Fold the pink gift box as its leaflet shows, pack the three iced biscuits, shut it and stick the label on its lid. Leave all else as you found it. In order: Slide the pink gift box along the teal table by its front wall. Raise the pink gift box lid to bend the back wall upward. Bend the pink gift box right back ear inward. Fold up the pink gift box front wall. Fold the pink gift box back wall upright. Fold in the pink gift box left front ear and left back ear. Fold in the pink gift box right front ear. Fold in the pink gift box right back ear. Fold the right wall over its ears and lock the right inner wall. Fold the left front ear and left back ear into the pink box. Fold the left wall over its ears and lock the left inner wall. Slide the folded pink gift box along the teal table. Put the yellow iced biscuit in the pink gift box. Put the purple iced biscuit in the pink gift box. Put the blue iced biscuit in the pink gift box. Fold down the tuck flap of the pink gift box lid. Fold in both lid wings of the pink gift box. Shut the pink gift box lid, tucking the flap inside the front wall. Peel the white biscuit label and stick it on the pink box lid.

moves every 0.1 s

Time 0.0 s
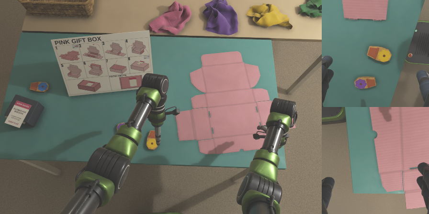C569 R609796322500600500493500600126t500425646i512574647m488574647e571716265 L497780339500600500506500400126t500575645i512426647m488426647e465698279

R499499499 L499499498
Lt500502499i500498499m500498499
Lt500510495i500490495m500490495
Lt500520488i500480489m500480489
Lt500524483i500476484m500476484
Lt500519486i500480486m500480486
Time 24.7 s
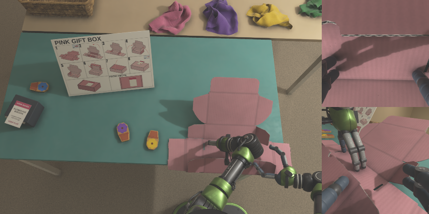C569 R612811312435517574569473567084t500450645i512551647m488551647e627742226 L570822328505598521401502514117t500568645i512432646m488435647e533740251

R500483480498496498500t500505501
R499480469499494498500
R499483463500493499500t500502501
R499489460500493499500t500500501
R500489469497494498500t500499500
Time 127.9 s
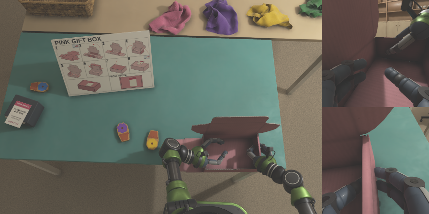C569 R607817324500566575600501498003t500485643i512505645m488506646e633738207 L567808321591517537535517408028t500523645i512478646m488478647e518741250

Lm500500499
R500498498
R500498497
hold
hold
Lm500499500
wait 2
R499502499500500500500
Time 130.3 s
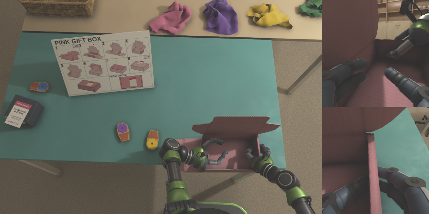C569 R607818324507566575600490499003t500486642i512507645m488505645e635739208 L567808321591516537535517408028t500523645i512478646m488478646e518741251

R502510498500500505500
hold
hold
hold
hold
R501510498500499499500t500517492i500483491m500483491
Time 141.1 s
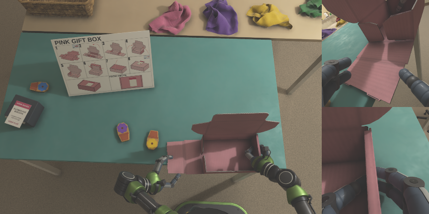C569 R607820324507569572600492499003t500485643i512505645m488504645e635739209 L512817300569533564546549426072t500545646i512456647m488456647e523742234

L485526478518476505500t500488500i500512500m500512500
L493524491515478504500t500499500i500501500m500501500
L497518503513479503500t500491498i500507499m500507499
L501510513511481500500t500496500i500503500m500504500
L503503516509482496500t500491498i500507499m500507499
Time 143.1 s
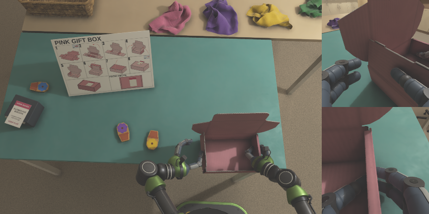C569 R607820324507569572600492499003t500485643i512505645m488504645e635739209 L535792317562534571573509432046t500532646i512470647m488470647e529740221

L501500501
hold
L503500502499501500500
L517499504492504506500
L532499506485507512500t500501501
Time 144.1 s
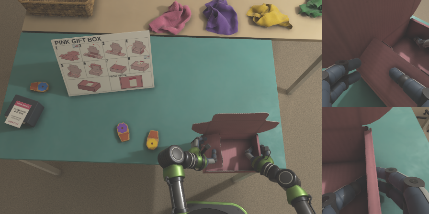C569 R607820324507569572600491498003t500485643i512505645m488504645e635739209 L551796320546568557570512430044t500530645i512470647m488470647e522740217

L510525507504472513500
L503527505507469508500
L498528503507468503500t500502500
L494530501505468498500
L492529500504468493500
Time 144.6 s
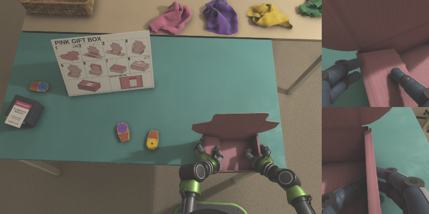C569 R607820324507569572600491498003t500484643i512505645m488504645e635739209 L551807322509567574591524467047t500533646i512470647m488470647e514737207

L492527502502469489500
L494524505500471486500t500499500
L497517506500480489500
L498509505500489494500t500498499
Lt500497499
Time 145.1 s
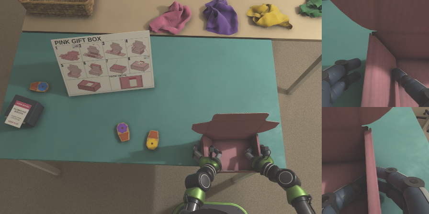C569 R607820324507569572600491498003t500484643i512505645m488504645e635739209 L549816323493566575600509502047t500534646i512470647m488470647e511737209

hold
Lt500497500
Lt500497500
L500501502t500500501i500505500m500505500
L498502502t500501500
L497503503500501500500i500505500m500505500
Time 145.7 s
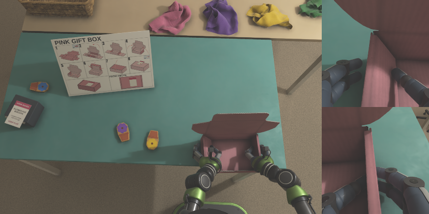C569 R607820324507569572600491498003t500484643i512505645m488504645e635739209 L549816323492566575600508503045t500534646i512473647m488473647e511737209

L496504502500501499500i500505500m500505500
L497503502500500498500i500505500m500505500
L498503501500500498500t500499500i500505500m500505500
L498502501500500497500t500499500i500505500m500505500
L498502501t500499500i500505500m500505500
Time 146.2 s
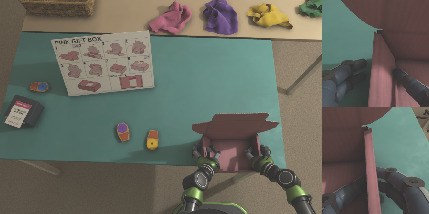C569 R607820324507569572600491498003t500484643i512505645m488504645e635739209 L548817323495566575600506502039t500536645i512479647m488480647e512737209

L498501502500500497500t500499500i500505500m500505500
L498501502t500499500i500505500m500505500
L498500502500500497500t500499500i500505500m500505500
L499499501500500497500t500499500i500505500m500505500
L499499501500500497500t500499500i500505500m500505500
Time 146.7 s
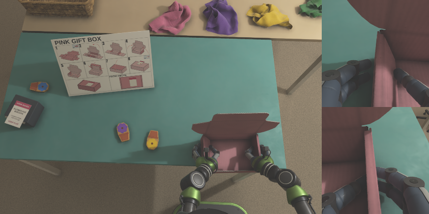C569 R607820324507569572600491498003t500484643i512505645m488504645e635739209 L547817323498566575600501502034t500537646i512486647m488487647e514737208

L500499502500500497500t500499500i500505500m500505500
L500499502t500499500i500505500m500505500
Lt500499500i500505500m500505500
Li500503500m500501500
Lt500488498i500507497m500508497
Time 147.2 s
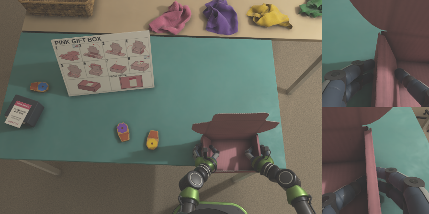C569 R607820324507569572600491498003t500485643i512505645m488504645e635739209 L547816323500566575600498502031t500539646i512492647m488491647e514737208

Lt500475494i500515492m500516492
Lt500465488i500522487m500523487
Lt500473490i500522487m500523487
Lt500475491i500526487m500526486
hold
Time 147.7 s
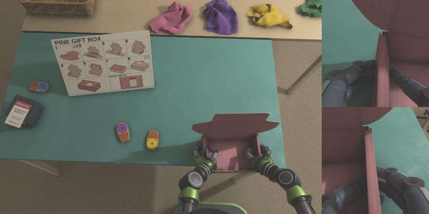C569 R607820324507569572600492499003t500485643i512505645m488504645e635739209 L546816323499566575600498502015t500527643i512495645m488495646e514737208

Li500525487
hold
hold
hold
Lt500485494m500523486
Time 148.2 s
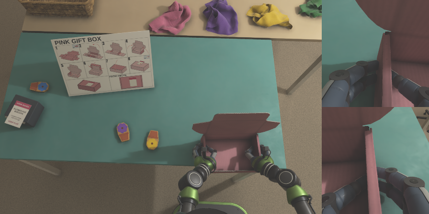C569 R607820324507569572600491499003t500485643i512505645m488504645e634739209 L546816324499566575600499503004t500519642i512499645m488498645e515737208

Li500522487
L504500499499500498500
L503500499
L503501499
L503501499500501499500
hold
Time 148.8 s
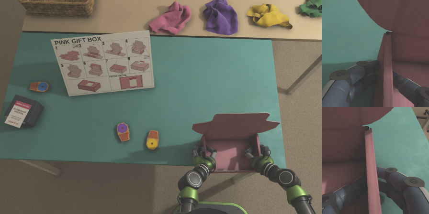C569 R607820324507569572600492499003t500485643i512505645m488504645e634739209 L545816323499566575600497503004t500519642i512499645m488499645e515737208

hold
hold
L504503499499501502500t500487496i500517490m500518490
L505505499499501505500t500493498i500513493m500514493
L505508500499501507500t500497499i500511494m500512494
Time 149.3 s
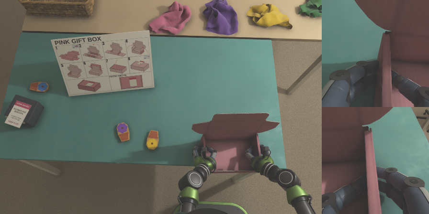C569 R607820324507569572600491498003t500485643i512505645m488504645e635739209 L545817323497566575600501503004t500520643i512499645m488498645e515737208

L505509499499501506500t500499500i500509495m500510495
L505512499499501506500t500502501i500508496m500509496
L505514499499501506500t500502501m500510495
L505513500t500502501i500509496m500509496
L505512500t500499500i500506498m500505498
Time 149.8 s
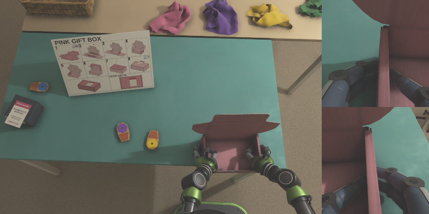C569 R607820324507569572600491498003t500485643i512505645m488504645e634739209 L546819323493566575600508502008t500523644i512498645m488499645e513738210

L504513500t500499499
L504513500t500499499i500506497
L504513501m500505498
Lt500501500i500506497
Li500505498
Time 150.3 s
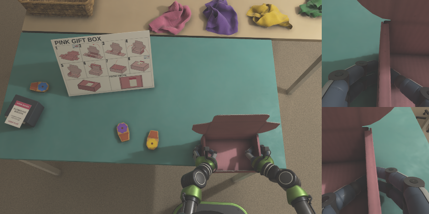C569 R608820324507569572600491498003t500485643i512505645m488504645e634739209 L546820323493570571600508501008t500523643i512498645m488499645e514738211

L505511502t500497500i500508498m500508498
hold
hold
Li500508497
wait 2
R499502498t500521490i500482490m500482490 L506504500t500493498i500512495m500510495
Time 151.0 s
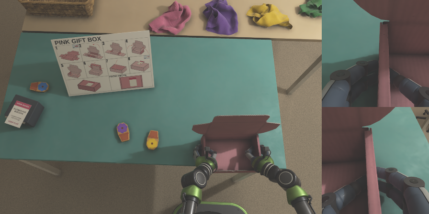C569 R608820324507569572600491498003t500485643i512505645m488504645e634739210 L545820323493569572600510500006t500521643i512498646m488500646e514738211

R500496499t500519491i500483491m500483491 L507498501t500489496i500515493m500513493
R500495508t500518492i500485492m500485492 L508497510m500513493
R501495519505500500500t500517493i500485493m500485493 L508497522t500487495i500516492m500514492
R501496535t500515494m500485493 L508498538505501500500
R501498545503501500500t500514494 L507499550503502500500
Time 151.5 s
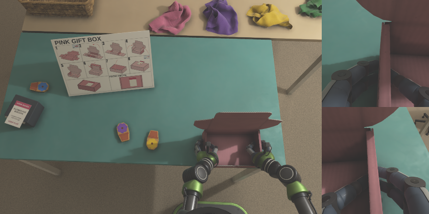C569 R609819331508567574600491498004t500486643i512507646m488506646e634740212 L547819331493568573600508501004t500521643i512499646m488500646e514739214

R502499554502502500500t500513494i500484492m500484492 L507500558502502500500
R501499557 L507501562502503500500
R502500557501502501500t500512495m500485492 L508501562
R502499555501502501500 L508501560501502500500
R501499546 L507501550501502501500
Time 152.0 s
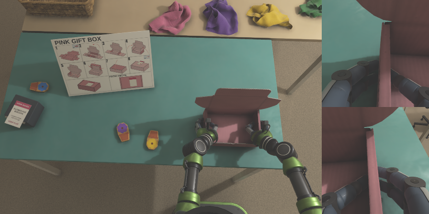C569 R611819354510566574599492494004t500486643i512507646m488506646e630742232 L549819356496567574600508498004t500521643i512499646m488500646e520742237

R500499536501501500500 L506501539
R499499521 L504501523
hold
hold
hold
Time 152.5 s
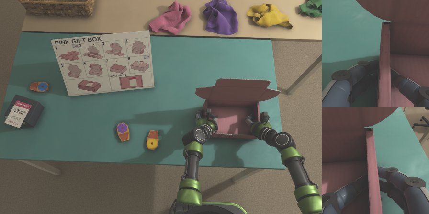C569 R611819362511566574599491493004t500485643i512507646m488506646e630741242 L549819364496567574600509497004t500521643i512499646m488500646e522741247

Rt500509496i500489495m500489495 Lt500491497i500512494m500511495
Rt500503499i500496499m500496499 Lt500497499i500504498m500504498
Rt500499500i500501500m500501500 Lt500501500i500499500m500499500
Rt500498500i500502500m500502500 Lt500502500i500498500m500498500
Rt500496500i500502499m500502499 Lt500503500i500497500m500497500
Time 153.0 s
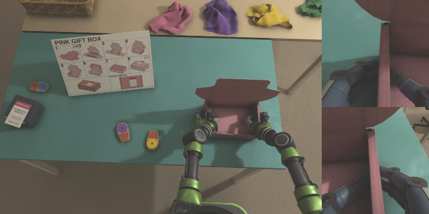C569 R611819362511566574599491493009t500484643i512511647m488510647e630741242 L550819364496567574600509497009t500523643i512497647m488498646e522741247

Rt500495500i500503499m500503499 L502501499502500500500t500504500i500496499m500496499
Rt500486501i500517499m500518499 L502501499t500514501i500479499m500479499
R500500499500500500500t500478502i500528499m500529499 Lt500522502i500474500m500470500
Rt500482502i500523500m500524500 Lt500518502i500474501m500472501
Rt500491501i500512500m500513500 Lt500509501i500483500
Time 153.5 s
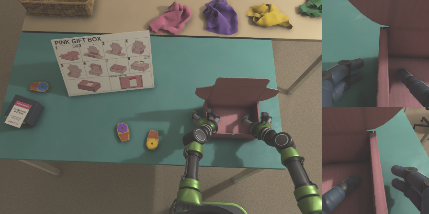C569 R610819362510566574599492494055t500463645i512535646m488535646e629741242 L550819365497567575600508497056t500543645i512471647m488470647e522741247

Rt500499500m500503500 Lt500499500
Lt500496500
Lt500494500i500498500
Lt500495500m500499500
Lt500496500
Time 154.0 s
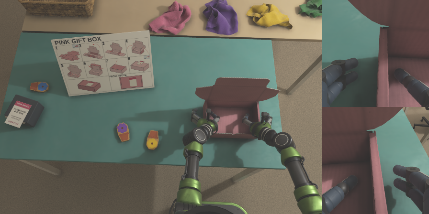C569 R611819362510566574599491494056t500463645i512536646m488536646e630741242 L550819365497567575600508497056t500538645i512465647m488465647e522741247

hold
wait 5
R500498499 L501500498
R500495499 L501497498
R500485499499499502500 L501487497500500498500
R500474497498497504500 L501474497498501497500
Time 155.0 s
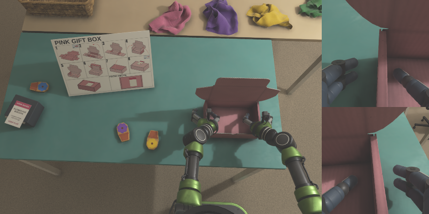C569 R610816362509567574600493494056t500463645i512536646m488536646e630741241 L550817364498567574600507497055t500537646i512465647m488465647e522741247

R500459495495498504500 L500459495495501497500
R499449491491499502500 L500449491491500499500
R499446486485500501500 L500446486485499500500
R500451482481501501500 L499451483481499501500
R501467485484501500500 L498467486484499501500
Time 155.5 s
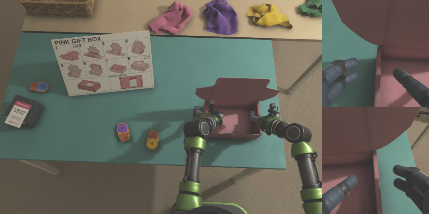C569 R610796356506579561600495497056t500463645i512536646m488536646e630742236 L550797359499579561600505495055t500537646i512465647m488465647e521742241

R501483491 L498483492
hold
hold
hold
hold
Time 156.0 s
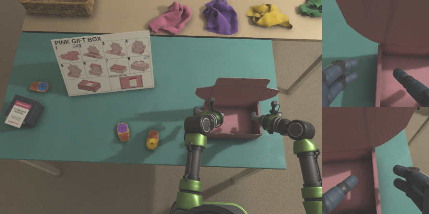C569 R610794355506582557600495496056t500463645i512536646m488536646e630742236 L550794358498582557600505496055t500537646i512465647m488465647e521742242

hold
hold
L500499498
hold
hold
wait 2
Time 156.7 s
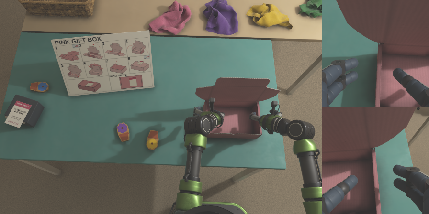C569 R610794355506582557600495496056t500463645i512536646m488536646e630742236 L550794358498582557600505496055t500537646i512465647m488465647e521742241

R524499502500506500500 L474506495494486498500t500507500i500492500m500492500
R545499504500511500500 L449512492488473495500t500516500i500484500m500484500
R544499504500511500500 L430516486483461492500t500523500i500477500m500477500
R525500501 L427516482482457491500t500519500i500480500m500480500
R507500500500502500500 L427516476483454489500
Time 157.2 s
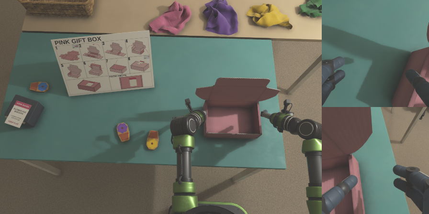C569 R623794356512582555599495486056t500463645i512536646m488536646e631742236 L527800353486592536592499539100t500559646i512442647m488442647e520742240

L427515472484451488500
R499499499 L430514468485448486500
L433512466486446485500
L438511464488445484500
L445509466490448484500
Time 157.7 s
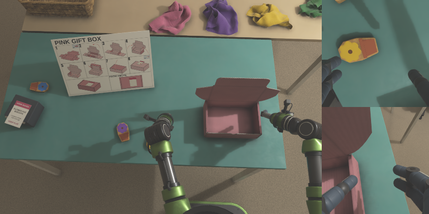C569 R623794356512582555599495486056t500463645i512536646m488536646e631742237 L498806338493600505538498592106t500561646i512439647m488439647e520742237

L463506475494463489500
L481502487
hold
L499499499
hold
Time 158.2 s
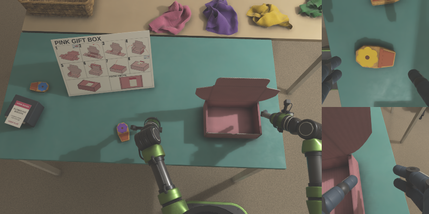C569 R623794356512582555599495486056t500463645i512536646m488536646e631742237 L491807334500600500515500599106t500561646i512439647m488439647e520742236

L500503499
L500523499499499500500
L500543499
L500546499
L500534499
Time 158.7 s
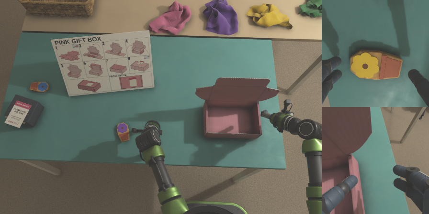C569 R623794356512582555599495486056t500463645i512536646m488536646e631742237 L491820334500600499514501599106t500561646i512439647m488439647e519742238

L500517499
hold
hold
hold
hold
hold
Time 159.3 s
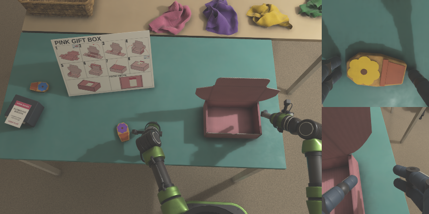C569 R623794356512582555599495486056t500463645i512536646m488536646e631742236 L491823334499600499514501599106t500561646i512439647m488439647e519742239

hold
Lt500496500i500504500m500504500
hold
Lt500496500i500504500m500504500
Lt500496500i500504500m500504500
Lt500496500i500504500m500504500
Lt500496500i500504500m500504500
